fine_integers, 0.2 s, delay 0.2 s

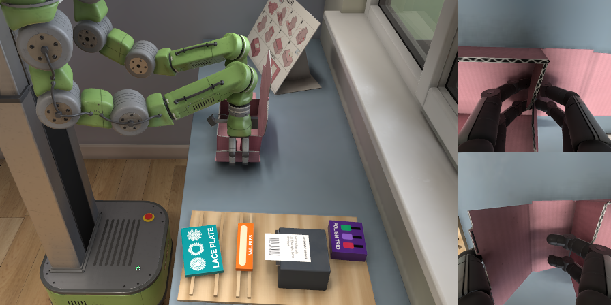R 514 -113 781, 0 -15 -99, 1 99 -15, 40, tips 18 -31 130, 18 25 130, -18 27 130, -18 -30 130. L 518 158 756, 7 0 -100, 2 100 0, 0, tips 18 1 142, 18 -13 143, -18 -7 139, -18 7 139. Base. Camera 501 -1107 1623, -1 77 -64, 100 1 0
51364,-11280,78098,-206,-31308,2437,4017,1843,-3089,12999,1842,2528,12988,-1842,2747,12975,-1842,-3012,13040,51785,15811,75553,239,30679,-68,0,1775,78,14242,1842,-1282,14315,-1842,-652,13922,-1842,695,13908,0,0,0

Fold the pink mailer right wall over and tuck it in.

51267,-10764,78560,-163,-31264,2490,0,1842,-1026,12181,1842,42,11638,-1842,111,11608,-1842,-64,11629,51581,15899,74183,239,30707,-28,0,1836,-942,13696,1842,161,13825,-1842,796,13155,-1842,-746,13158,1,1,-1
